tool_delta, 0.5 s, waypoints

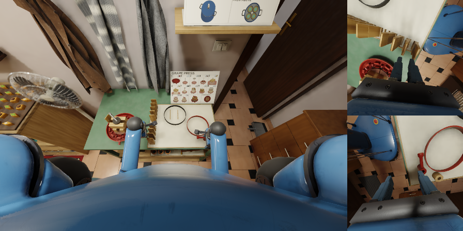R 218 760 225, 0 100 0, 3 0 100, 67. L -192 746 280, 0 99 15, 17 15 -97, 19. Base. Head 0 61. Camera 936, 0 87 49, 100 0 0

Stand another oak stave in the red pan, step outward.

R500500500 L515525508483498519505 B500500500
